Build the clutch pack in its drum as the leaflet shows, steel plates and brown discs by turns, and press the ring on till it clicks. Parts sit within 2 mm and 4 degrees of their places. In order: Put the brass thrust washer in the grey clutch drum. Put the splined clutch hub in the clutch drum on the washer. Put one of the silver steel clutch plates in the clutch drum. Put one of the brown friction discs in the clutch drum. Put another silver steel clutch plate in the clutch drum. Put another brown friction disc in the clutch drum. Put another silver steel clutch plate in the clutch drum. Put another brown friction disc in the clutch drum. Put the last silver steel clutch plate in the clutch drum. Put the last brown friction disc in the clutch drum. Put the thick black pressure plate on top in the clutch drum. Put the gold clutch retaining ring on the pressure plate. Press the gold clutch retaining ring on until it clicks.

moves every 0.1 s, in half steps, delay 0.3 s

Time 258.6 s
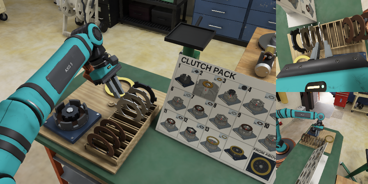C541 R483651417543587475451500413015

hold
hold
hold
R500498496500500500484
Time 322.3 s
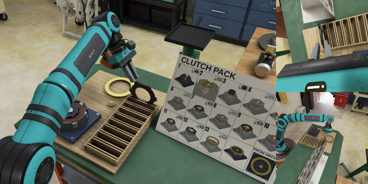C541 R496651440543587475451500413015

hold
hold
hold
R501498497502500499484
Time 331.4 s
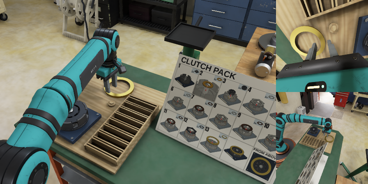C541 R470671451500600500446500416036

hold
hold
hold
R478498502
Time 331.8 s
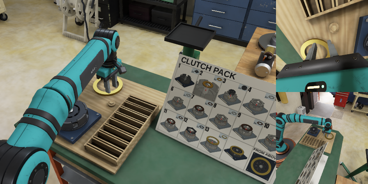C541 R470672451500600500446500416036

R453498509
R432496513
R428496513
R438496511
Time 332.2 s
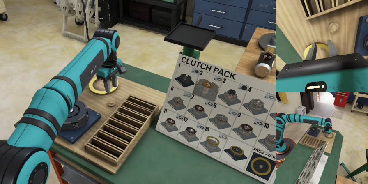C541 R470672451500600500446500416036

R455496508
R473496503
hold
hold
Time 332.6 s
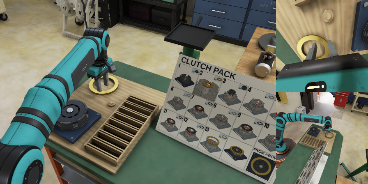C541 R459672453500600500446500416036

R499498498
hold
hold
hold
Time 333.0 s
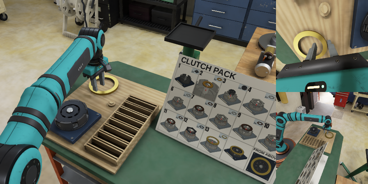C541 R456671454500600500446500416036

R501496497
hold
hold
R487496501
R474496505
R467496505
R472498504
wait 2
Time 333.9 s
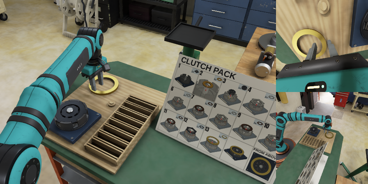C541 R454671455500600500446500416036

hold
hold
hold
hold
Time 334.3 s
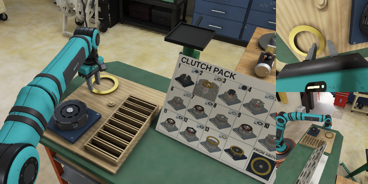C541 R451672455500600500446500416036

hold
R499514498501502502500
R499530498
R501540497
R501536497
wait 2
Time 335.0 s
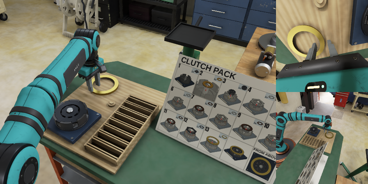C541 R451674455500600500445500416036

R501500497500500500500
hold
R501498497500500500464
hold
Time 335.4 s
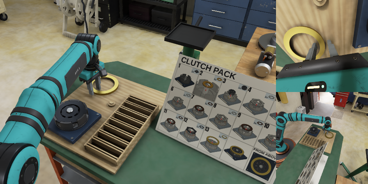C541 R451678455500600500445500417036

hold
hold
R501484497
R501462497
R499428496
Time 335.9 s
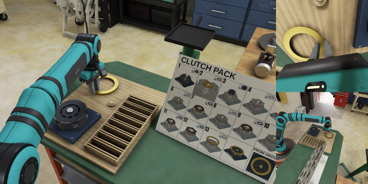C541 R451678455500600500445500417017

R498394494
R490384473
R477396443
R463426407
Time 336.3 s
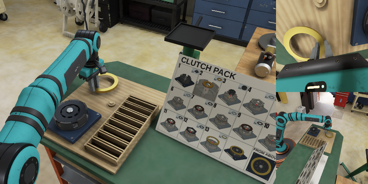C541 R451673455499600500445499417017

R450456382
R446482368
R444496364
R443502360
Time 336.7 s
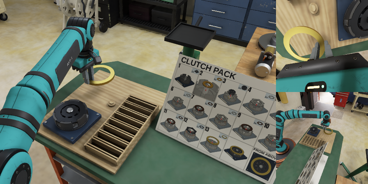C541 R447658447499600500445500417017

R442502361
R444502364
R448502374
R456502390
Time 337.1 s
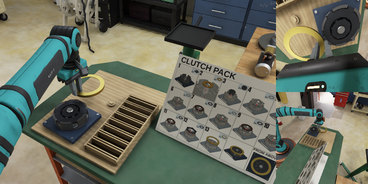C541 R438658427500600500445500417017

R461502406
R470500426
R479498447
R487498466500498500500
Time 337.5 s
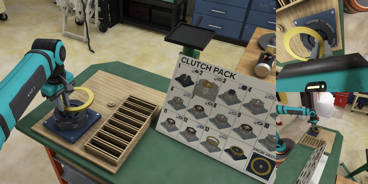C541 R430659408500600500445500417017

R492496481
hold
hold
hold
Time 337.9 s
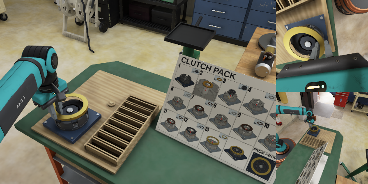C541 R427659400499600500445500416017

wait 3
R502498496502500499500
R502502496
R504506495
R502510496502500499500
R502512496
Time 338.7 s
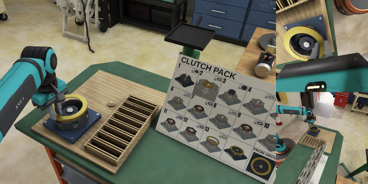C541 R427659399500600500446499416017

R501512497
R501512497
R501512497
R501512497
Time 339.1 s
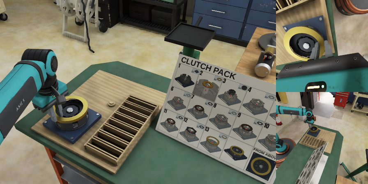C541 R427662399500600500446500416017

hold
hold
hold
R501496497502500499510
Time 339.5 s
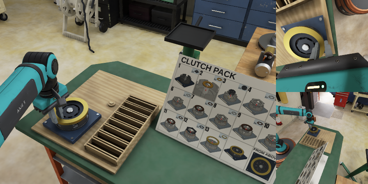C541 R427664399500600500446500416017

R501498497500500500508
hold
R504492502
R510480512500500500540
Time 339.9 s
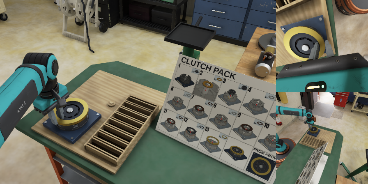C541 R427664399500600500446500416027

R519474526502500499540
R530480543502500499540
R534488552500500500540
R538496554500500500540
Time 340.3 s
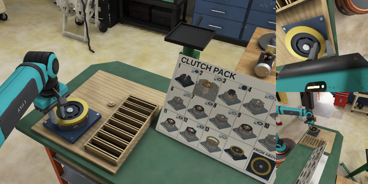C541 R428663400500600500446500416025

R532500546500500500540
R523506532500500500540
R514506517500500500540
R507506507500500500534
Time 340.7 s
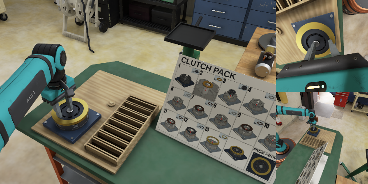C541 R433662408500600500446500416053

hold
hold
hold
hold
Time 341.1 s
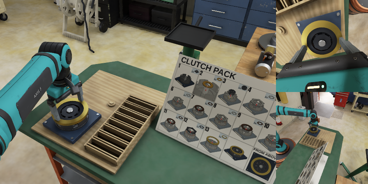C541 R435663411500600500446500416110

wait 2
R501504497
R501508497
R501514497
R501516497
R501520497
R501524497
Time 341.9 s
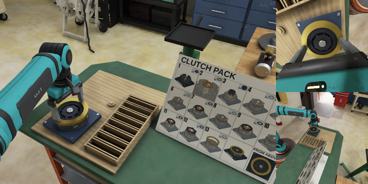C541 R435663411500600500446500416110

R501526497
hold
R501526497
hold
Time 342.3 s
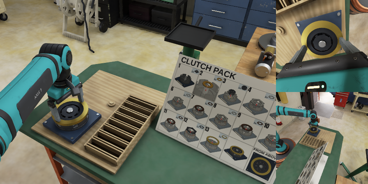C541 R435664411500600500446500416110

hold
R501494497
R501486497
R501458497
R499428496
R499406496
R501406497
R501418497
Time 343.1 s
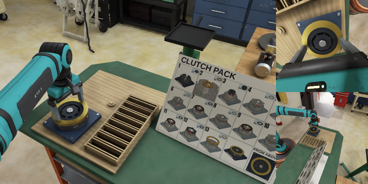C541 R435662412500600500446500416110

R501432497
R501448497
R501462497
hold
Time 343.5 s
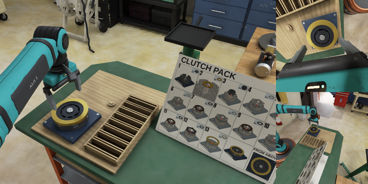C541 R435648411500600500446500416110

hold
hold
hold
hold
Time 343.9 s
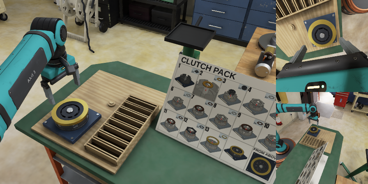C541 R435643411500600500446500416110

hold
hold
hold
hold
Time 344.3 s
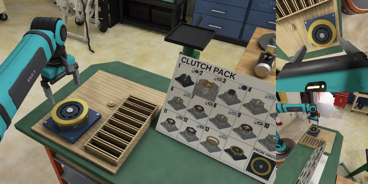C541 R435643411500600500446500416110

hold
hold
hold
